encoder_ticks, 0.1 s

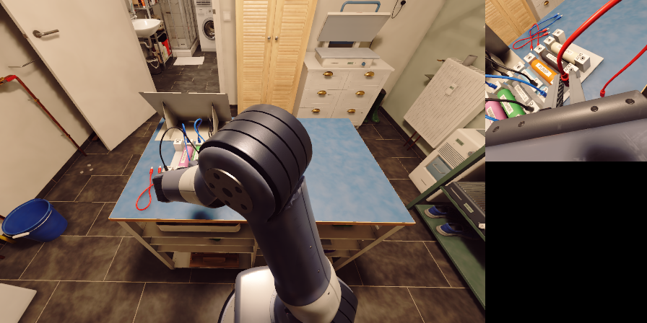R joints -56 33 97 -65 73 -53, 444 227 194, 70 -52 -50, -60 -80 0, 12. Torso joints 517. Base. Camera 20 156 692, 68 1 -74, 2 -100 0
1408,2421,3154,1310,2883,1446,12,517,0,0,2048

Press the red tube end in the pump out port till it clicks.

1413,2494,3123,1297,2861,1484,0,517,0,0,2048
